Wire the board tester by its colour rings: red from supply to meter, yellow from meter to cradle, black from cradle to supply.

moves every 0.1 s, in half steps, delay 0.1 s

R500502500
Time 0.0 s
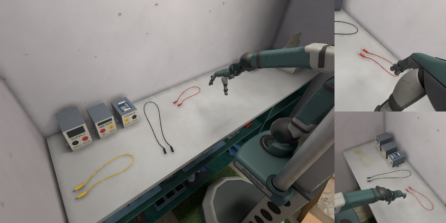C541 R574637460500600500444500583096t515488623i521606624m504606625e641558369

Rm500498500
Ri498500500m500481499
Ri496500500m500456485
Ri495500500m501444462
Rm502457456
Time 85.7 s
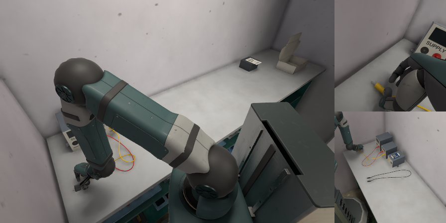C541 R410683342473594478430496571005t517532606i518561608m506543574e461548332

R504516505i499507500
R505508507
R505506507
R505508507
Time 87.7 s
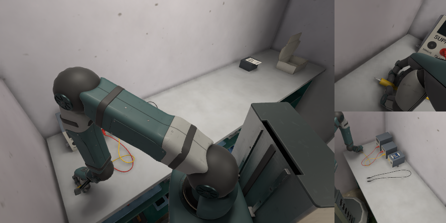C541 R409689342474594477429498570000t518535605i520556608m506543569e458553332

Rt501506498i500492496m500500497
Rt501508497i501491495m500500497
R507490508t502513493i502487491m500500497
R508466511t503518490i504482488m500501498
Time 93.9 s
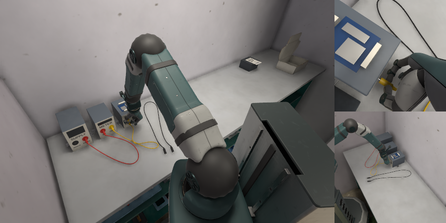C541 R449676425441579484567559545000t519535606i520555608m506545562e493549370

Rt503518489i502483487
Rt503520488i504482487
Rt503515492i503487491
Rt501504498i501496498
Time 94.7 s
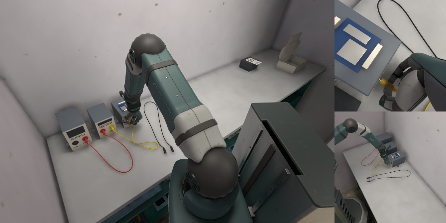C541 R449676425441579484567559546004t518532606i518557608m506545562e493549370

R514500491487490495500i499504500m500500501
R515500490486488493500t500502500m500499505
R512500490487490495500m500499506
R508500493492494498500i500501500m500500506
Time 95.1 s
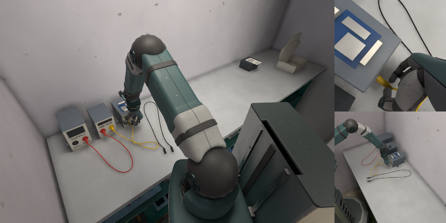C541 R451676423447580474567559545007t518531606i518561608m506544565e493549371

Rt499501500m500500506
Rm500500506
Rt499505500i500495500
hold
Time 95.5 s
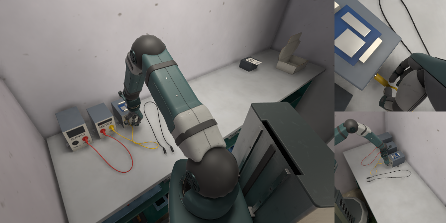C541 R451676422448581472567559545005t517533606i518561608m506544573e493550371

hold
Ri500495500
Ri500495500
Rt500501500i500495500
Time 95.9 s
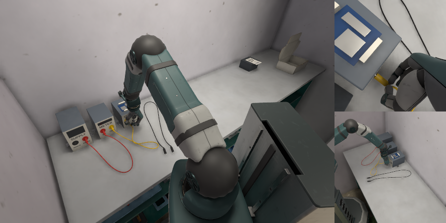C541 R451676422448581472567559545000t517537606i519555608m506544574e493550371

Rt500498500i500499499
Rt502507495i502492494m500500499
Rt502515490i503486489m500500497
Rt502517490i503485489
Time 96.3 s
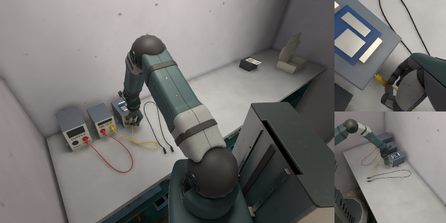C541 R451676422448581472567559545000t518537605i519554607m506544573e493550371

R503502504t502518489i503483488m500500497
R501502507t503519489i504482488m500500497
R496500512t503519488i504481487m500500497
R494500515t503520487i504481486m500500497
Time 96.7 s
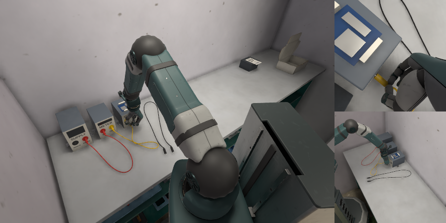C541 R451676423448581472567559545000t517537606i519553608m506544569e493550371

R492500519t504521486i505480484m500500497
R491500522
R491500522t504522485i505479483m500500497
R488498523
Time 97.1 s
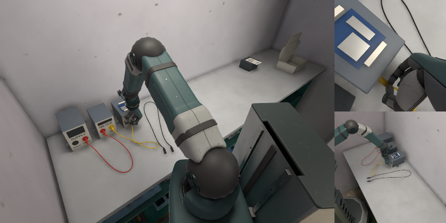C541 R450676424448581471567559545000t516538606i519553609m506544566e493552372

R486498527
Rm500501498
hold
hold
R491498518499500502500
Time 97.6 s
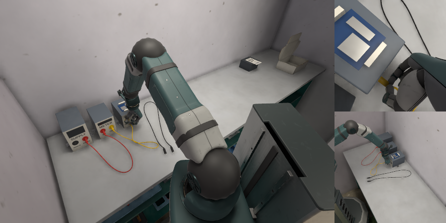C541 R450676424448581471567559544000t516539606i519554609m506545563e493552372

R496498512t505521485
R501500507t504515491i504485488m500499502
R504500502t502501497i501499496m500499506
Rt502492501i499510498m500499510
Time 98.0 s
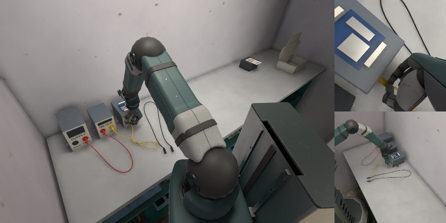C541 R450675424448581472567559544000t516539606i519553609m507544564e493551371

Rt501489500i498512499m500500506
R504500502t501488502i498512501
Rt500494501i499505501m500500502
Rt500499500m500500503
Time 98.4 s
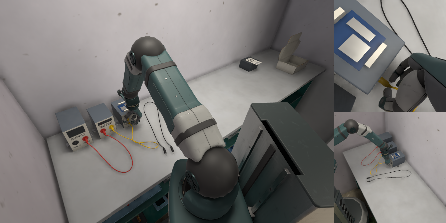C541 R450675424448581471567559544012t518528607i517566608m507544571e493551371

Ri500499500
R501502498
R500502496t500501500
R500502496
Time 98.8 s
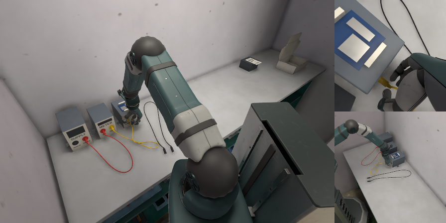C541 R450675424448581471567559544012t518528606i517566608m507544574e493551371

hold
hold
hold
R515482497499502502500
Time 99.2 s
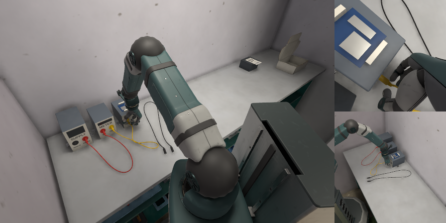C541 R449675423448581471567559544011t518529607i517566608m507544574e493551371

R528462490499504502500t499494500i499506500
R537450477501500503500t499491501i499508500
R540454467503490504500
R544476471509468505500t500496500
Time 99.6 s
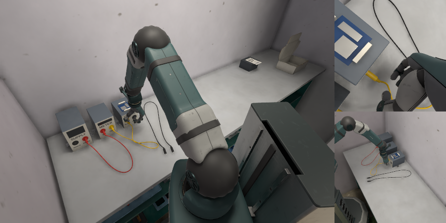C541 R456666419448581472566559546022t517521607i517572608m507544574e497540366

R551500480515448506500t500499499
R553512485520438504500
R552514487524436501500
R551514484523436499500
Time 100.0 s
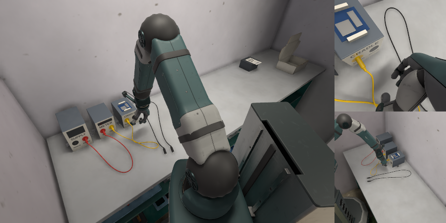C541 R464667415459584465544552574023t517521606i516573608m507544574e501536365

R551512484525436495500
R553512485526436493500
R554512483525438491500
R553514481527438487500
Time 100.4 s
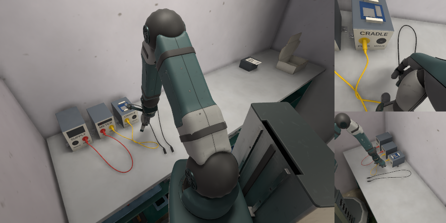C541 R473670410480593468506534594023t517521606i516573608m507544574e505533364

R553514481528440485500
R553512481529442484500
R554512479528442481500
R554514479529442479500
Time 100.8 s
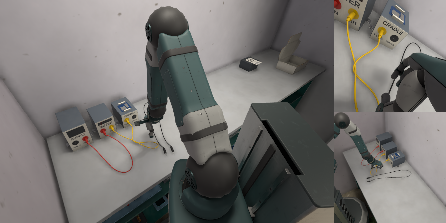C541 R482672404506599488462513591023t517521606i516573608m507544574e506532364

R552516478530444477500
R553516476531444476500
R552516475532446474500
R552516475533448472500
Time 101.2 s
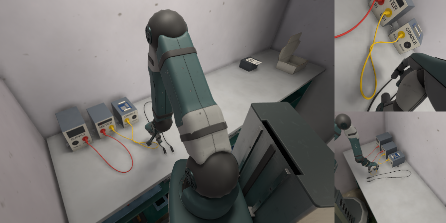C541 R489675400522596514433505574023t517521606i516573608m507544574e506534365

R551516477531452471500
R545514483526460476500
R540510489519472481500
R533506497510484489500
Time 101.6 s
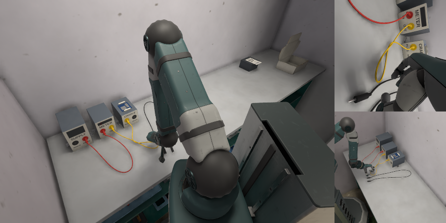C541 R495677394532584544413507549023t517521606i516573608m507544574e503541370

R527504505
hold
hold
R535516503500500500500
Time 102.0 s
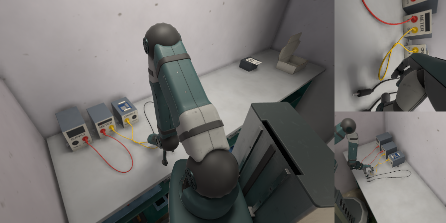C541 R495678394533583546412508547023t517521606i516573608m507544574e503542371

R548530496501500498500
R548538494502500496500
R543538496t500506500i501494500
R536534501t501512500i502488500
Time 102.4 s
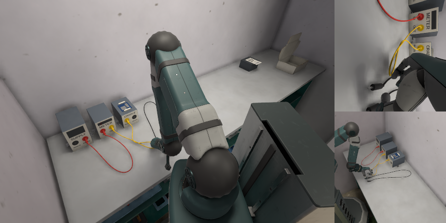C541 R500684391535581547413510548022t517521606i517572608m507544574e503551377

R529526504i502488500
R524516506i501489500
R521508507t500504500i500495500
R523508508t499495499i500497498
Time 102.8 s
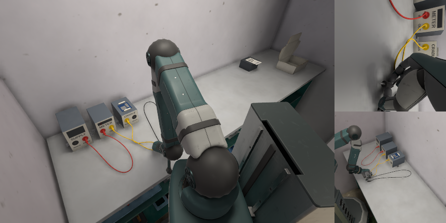C541 R500687391535581547413510548005t518532607i518560608m507544574e503555378

Rt500502497i502491495m500500497
R524508506t501509495i503486493
Rt501512495i502487494m500500497
R525506504495504504500t501511496i501489495m500500497
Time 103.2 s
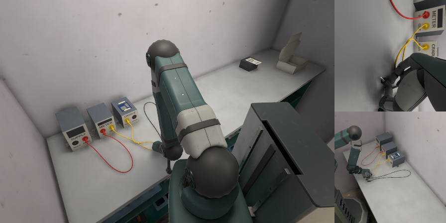C541 R500688391535581547413509548002t518533605i520555606m507544571e503555378

R527508505490514511500t501511495i501487494m500500497
R526506507484522517500m500500497
R527510505482526517500t501511495i500486493m500500497
R527508510483526518500t502511494i502485492m500500497
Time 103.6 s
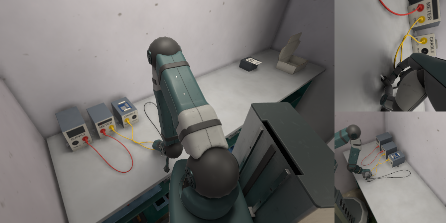C541 R500688390532588535420506560000t518534605i519556607m507544567e504552378

R527508512486526518500
R527506512486526518500t501512493i503485491m500500497
R527506510483528518500
R527506510483528518500
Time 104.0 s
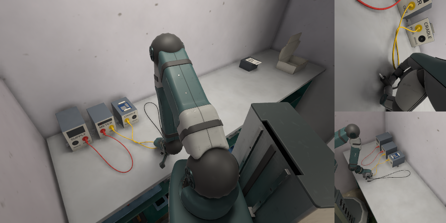C541 R500688390526595519433503574000t518535605i519555608m507544564e507550377

R527506510486528518500t501512494i503484491m500501499
R527508510486528518500
R527508510486530518500
R528508508488524514500
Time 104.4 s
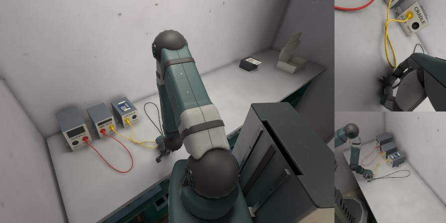C541 R500688390517598505450504586000t517535606i519555608m507545563e508548376

hold
hold
hold
R526506507499500502500t501506497i501492496
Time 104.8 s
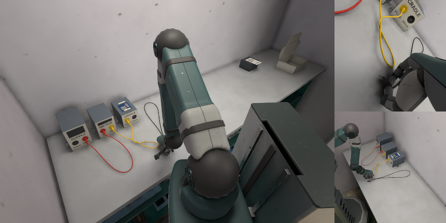C541 R500688390515599503454504589000t517535606i519555608m507545563e509547376

Rt499500500i500499500
Rt500498500i500502500
R524506506t500495502i500504500
R522506505t500493502i499509500m500499503
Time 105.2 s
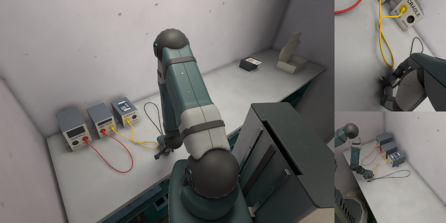C541 R500688390514599503454504589003t517532606i519557608m507545563e509547376

R520504501499498502500t500493502i499509500m500500506
R518504500t500497499i498509500m500500506
R518504500499496502500t500502499i499506500m500500506
R519504503t500504499m500499505
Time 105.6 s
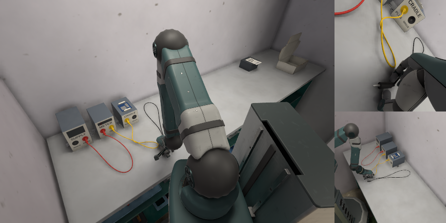C541 R500689389514599503453504588013t517527607i518565607m507544570e508548376

Rm500499504
Ri499501502
Rt501504500i500498501m500500502
Ri500497501
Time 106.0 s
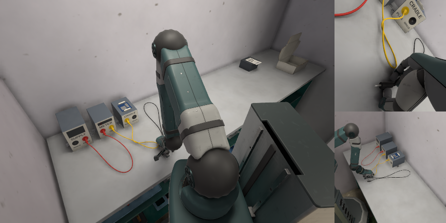C541 R499689389514599503453504588009t517531607i517566607m507543574e508548376

Ri500496501
Ri501496501
Rt500501500i501495501
Rt500501500i501495500
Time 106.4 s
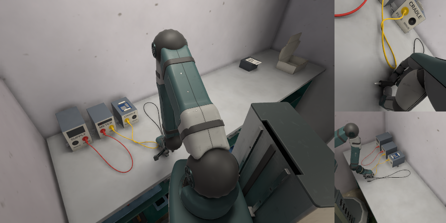C541 R499688389514599503453504588004t518534607i518562608m507543574e508548376

Rt500499499i500498499
R525506504t501505496i501494496m500500497
Rt501510493i502490494
Rt501512494i502490495m500500497
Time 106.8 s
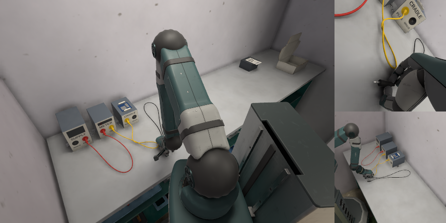C541 R499689389514599503453504588000t518536604i519558605m507543572e508548376

Rt501510496m500500497
Rt500505499i500496499m500500497
Rt500503500i500497500m500500497
Rm500500497
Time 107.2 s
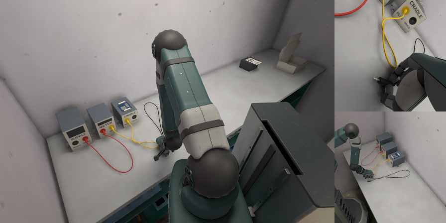C541 R499689389514599503453504588000t518537605i519558606m507543569e508548376

Rt501504498i501495499m500500497
Rt501506497i501494498m500500497
Rt501508496i501493497m500500497
Rt501509495i502492495
